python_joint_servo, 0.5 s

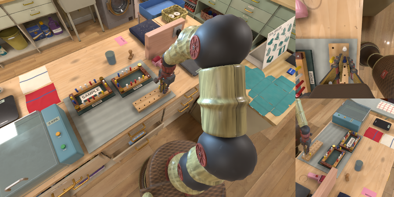R joints 6 6 37 99 0 37 59, 521 -46 71, 0 0 -100, -90 -43 0, 11. Torso joints 246. Camera 42 176 842, 49 -11 -86, -22 -97 0
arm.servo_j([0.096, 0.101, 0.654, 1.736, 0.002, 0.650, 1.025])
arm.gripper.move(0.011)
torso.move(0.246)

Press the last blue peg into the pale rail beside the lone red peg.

arm.servo_j([0.087, 0.043, 0.598, 1.738, -0.001, 0.755, 1.062])
arm.gripper.move(0.000)
